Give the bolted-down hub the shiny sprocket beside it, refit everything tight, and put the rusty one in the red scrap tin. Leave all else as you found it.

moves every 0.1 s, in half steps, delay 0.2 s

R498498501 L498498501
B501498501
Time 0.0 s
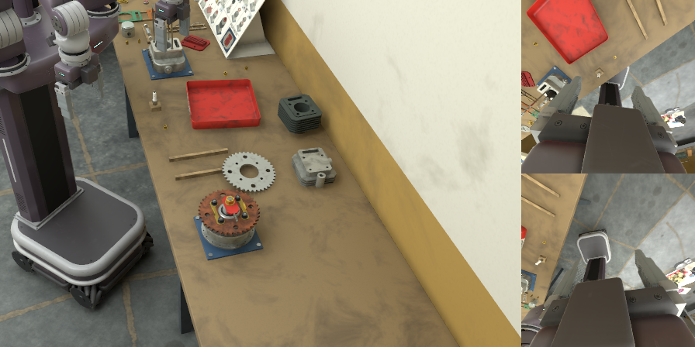C543 R413724533500600500449500414094e367633572 L459725613499600500450500414094e415633653

B502494505
B505488510
B507481514
B510475519
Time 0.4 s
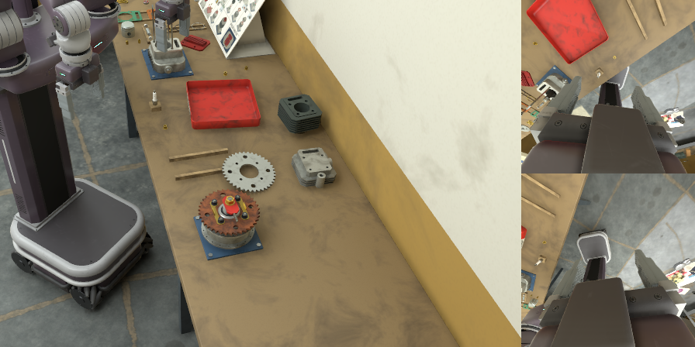C543 R415724531500600500451500413094e368633569 L459725612499600500451500413094e414633651

B512469524
B514464528
B516459531
B519455535
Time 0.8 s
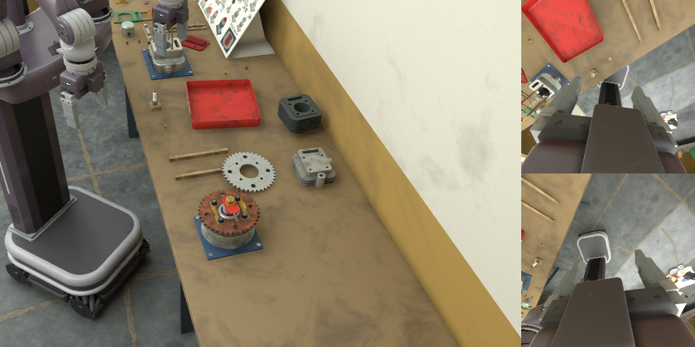C543 R420724520500600500458500409094e371633556 L458725604499600500458500409094e411633641

B521451539
B522446542
B524442545
B525440547
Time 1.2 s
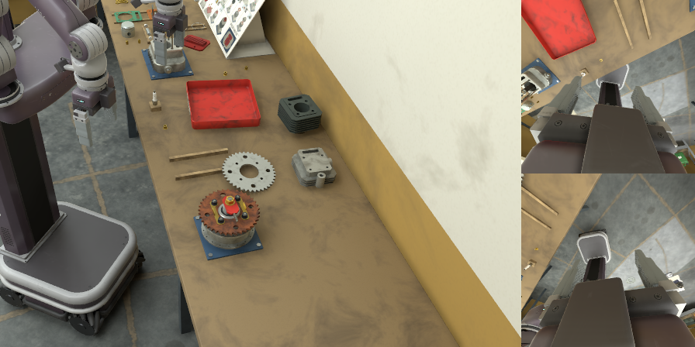C543 R430724506500600500467500405094e377633535 L459725594499600500468500405094e407633624

B526438549
B527436550
B528435551
B529434552
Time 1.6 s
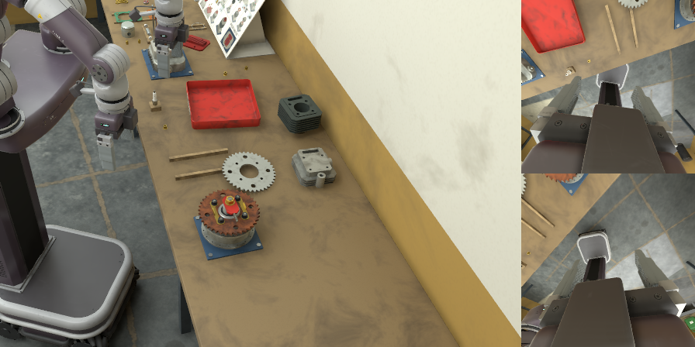C543 R445724488500600500482500402094e389633510 L461725579499600500483500402094e406633602

B529434552
B528434552
L499500503 B527435551
B526437550
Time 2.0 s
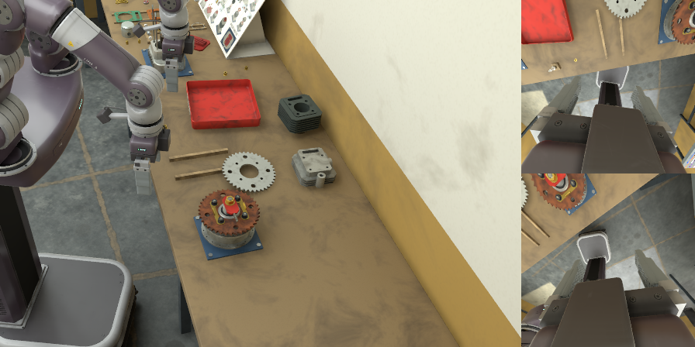C543 R468724471500600500500500400094e406633484 L467725563499600500501500400094e408633578

R497498504 B526439548
B525442546
B523445543
B521449540
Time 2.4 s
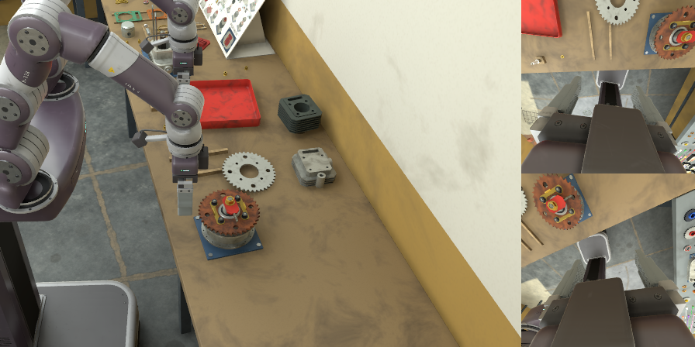C543 R486724461500600500513500401094e425633464 L472725552499600500513500401094e413633557

B520452537
B518457533
B515462530
B513467526
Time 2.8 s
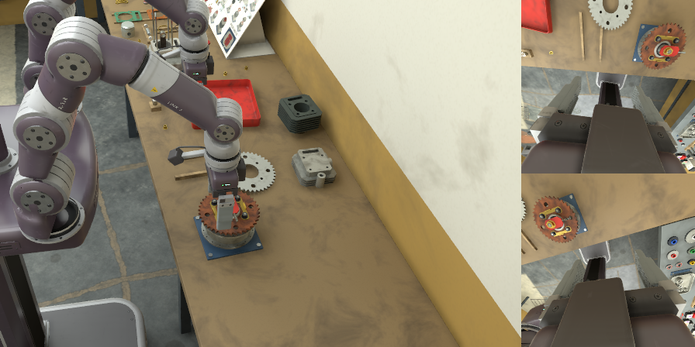C543 R505724453500600500525500403094e442633450 L480725542499600500526500403094e420633541

B511472521
B508479516
B506485512
B503491508
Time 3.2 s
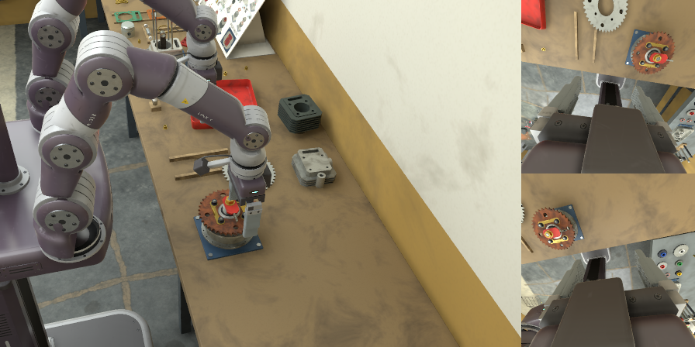C543 R513725451500600500531500405094e453633443 L483725538499600500531500405094e424633532

hold
hold
hold
hold
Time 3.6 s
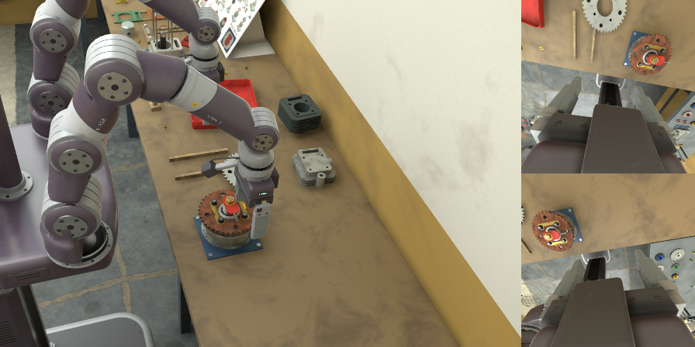C543 R514724451500600500532500405094e455633442 L484725538499600500533500405094e424633530

hold
hold
hold
hold
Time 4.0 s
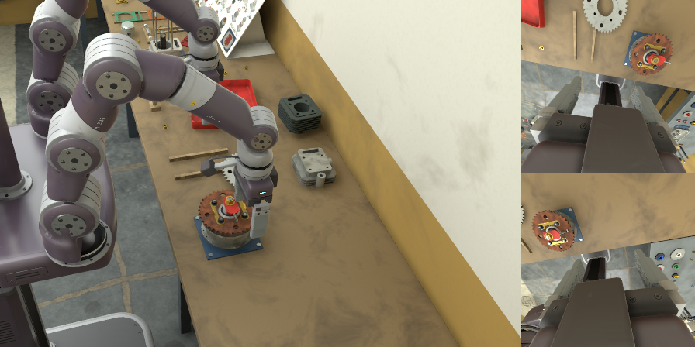C543 R515724451500600500532500405094e455633442 L484725538499600500533500405094e425633530

hold
hold
R495510521500516500500 L474500511
R490522543500536500500 L445500524
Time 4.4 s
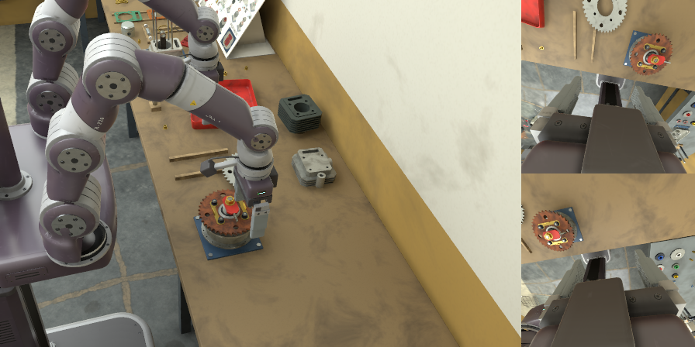C543 R514724451500600500532500405094e455633442 L484725538499600500533500405094e425633530

R484534566500554500500 L417500535
R482544583500570500500 L397502544
R482550592500576500500 L389502547
R483550594501578497500 L393502545
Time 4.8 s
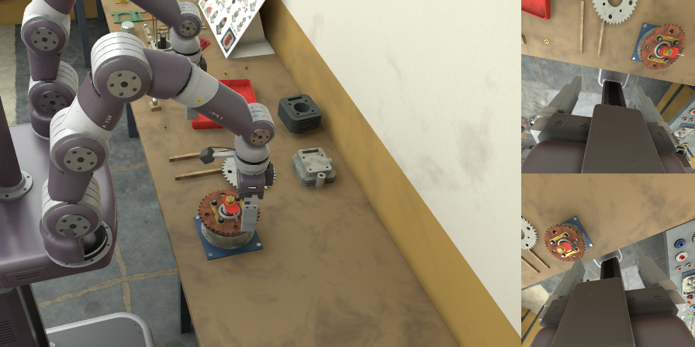C543 R512732464500600500493500400094e458635447 L467726544500600499533499405094e411630530

R485550593501578497500 L413502535
R484550591502578499500 L438500523503500501500
R484550591502578499500 L468498512
R485550586502572499500 L488498504
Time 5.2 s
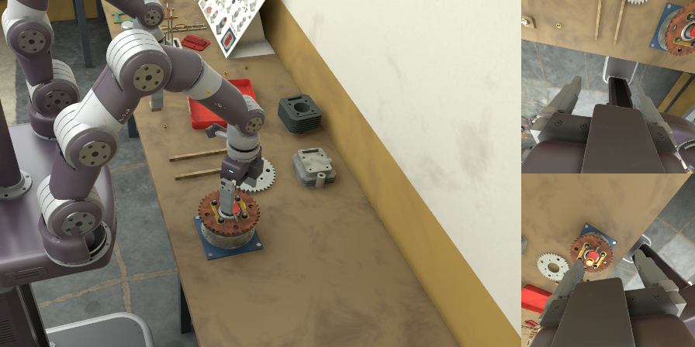C543 R509743485500600499438499421094e464641459 L449726552501600499532499405094e398629527

R491546561502550499500
R494538532502528499500
R496520511
R496504502
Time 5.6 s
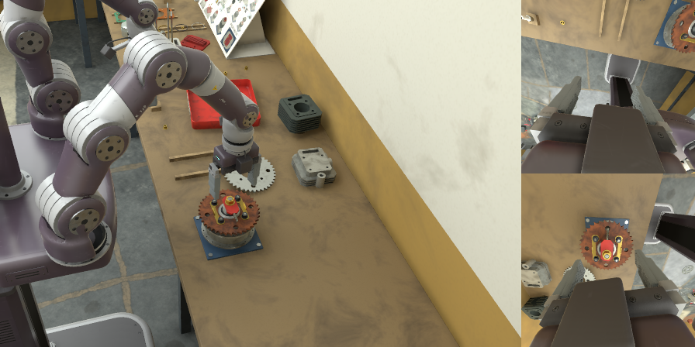C543 R507753498500600499413499451094e468647469 L447726552500600500532500405094e397629526

R497498499502500499500
hold
hold
hold
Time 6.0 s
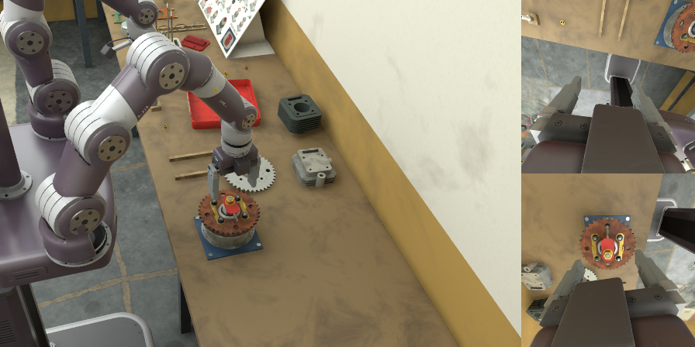C543 R506754499500600499412500452094e468647469 L447726552500600500533500405094e397629526

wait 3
R498498496 L497498499
hold
hold
L496498497
R497498499
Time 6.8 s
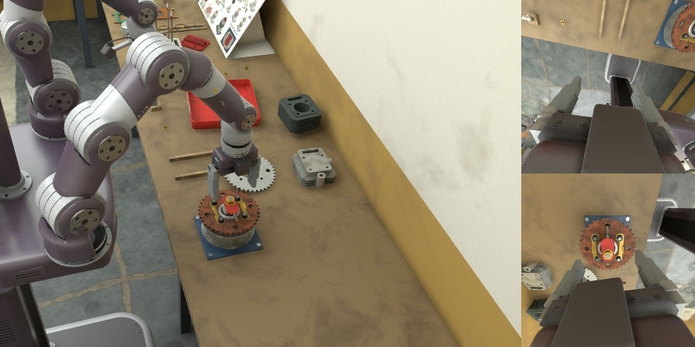C543 R506754499500600500412500452094e468647469 L447726552500600500533500405094e397629526

R497498499500504500460
R496502502500518500460
R497508504502536499460
R496518509502560499476
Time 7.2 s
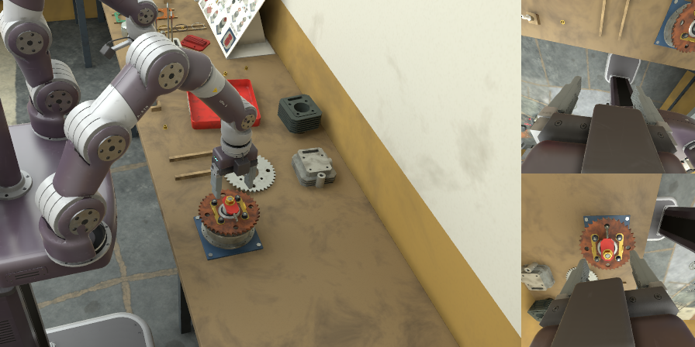C543 R506754499500600499409500458054e468648469 L447726552500600500533500405094e397629526

R495526512502576499500
R496534513502572499500
R496538509501556502500
R497534504500532500500 L499498498
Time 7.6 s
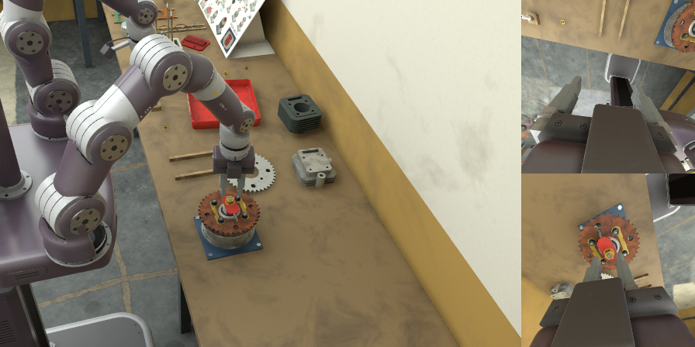C543 R505761502500600501401500511030e470651472 L447726552500600500533500405094e397629526

R498526501
R497518499502500499500
R496512497
R498506496
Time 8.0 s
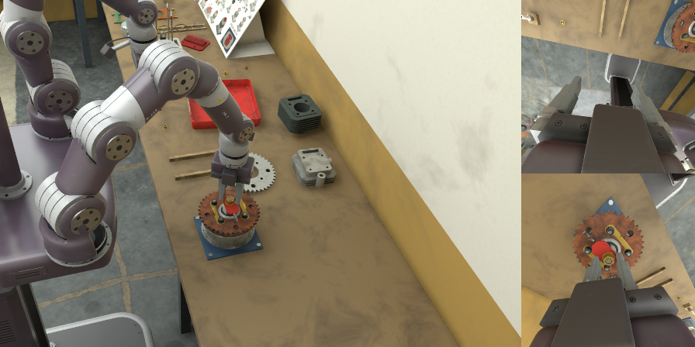C543 R505767502500600501402500520030e472655474 L447726552500600500533500405094e397629526

R499500498500500500470
hold
hold
hold
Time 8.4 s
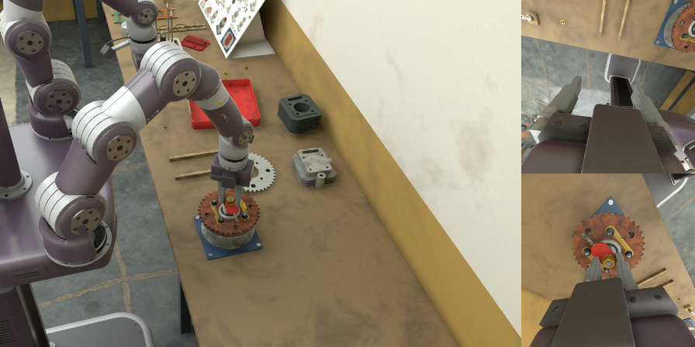C543 R505767502500600501402500520018e473655475 L447726552500600500533500405094e397629526

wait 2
R499500498500482500500
R499498498500462500500
R499498498500440500500
R499498498502422499500
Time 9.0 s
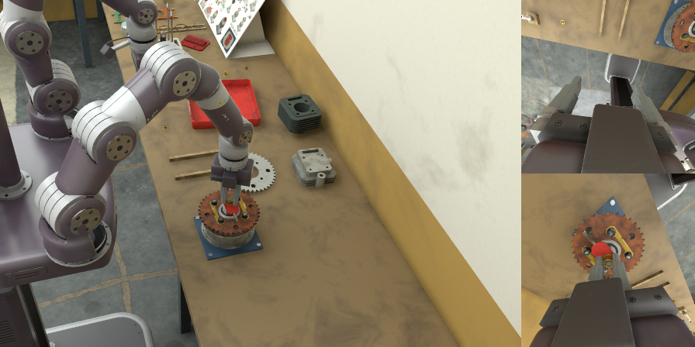C543 R505767502500600501400500501018e473655475 L447726552500600500533500405094e397629526

R497498499502404499500
R497498499500392500500
R497498499500386500500
R497498499502384499500 L497498499
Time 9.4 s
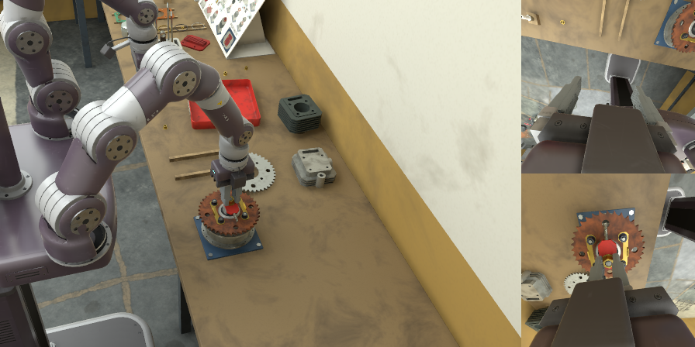C543 R505767502500600501427500432018e473655474 L447726552500600500533500405094e397629526

R496498497502384499500
R496498497502386499500
R496498497500386500500
R496498497500384500500
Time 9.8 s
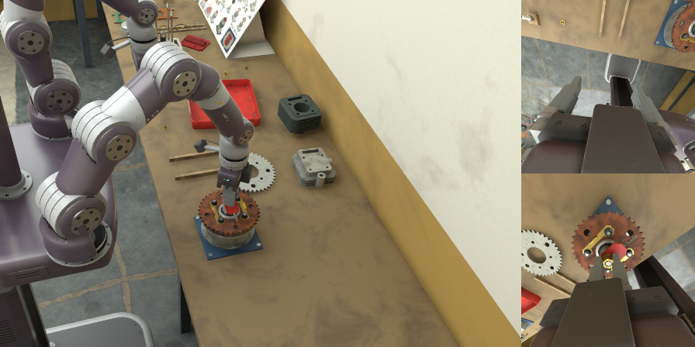C543 R505767502500600501494501400018e473655474 L447726552500600500533500405094e397629526

R496498497500384500500
R496498497500386500500
R498498496500384500500
R498498496502384499500
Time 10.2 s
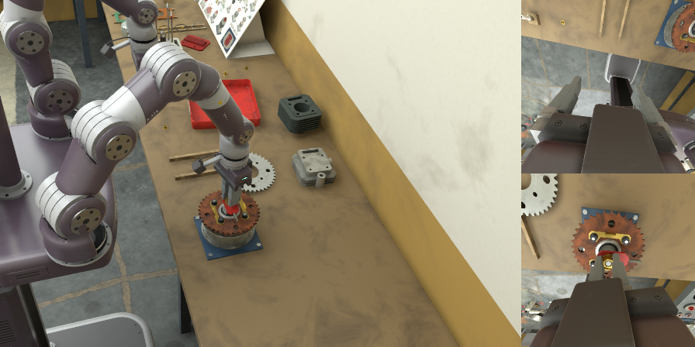C543 R505767503500600500573501432018e473655475 L447726552500600500533500405094e397629526

R498498496502386499500
R498498496500386500500
R498498496500384500500
R498498496500384500500
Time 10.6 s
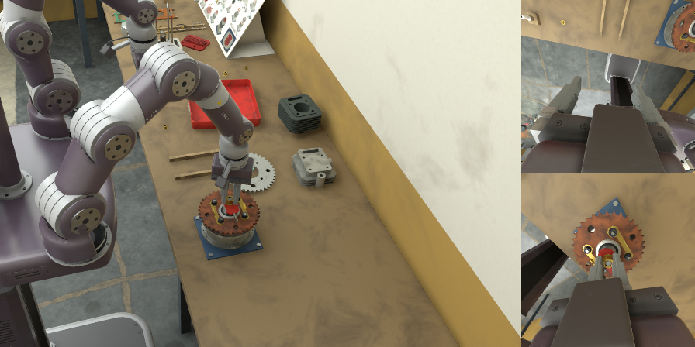C543 R505767503500600500597500524018e472655474 L447726552500600500533500405094e397629526

R498498496502384499500
R500498496502386499500
R500498496501386497500
R500498496501388497500
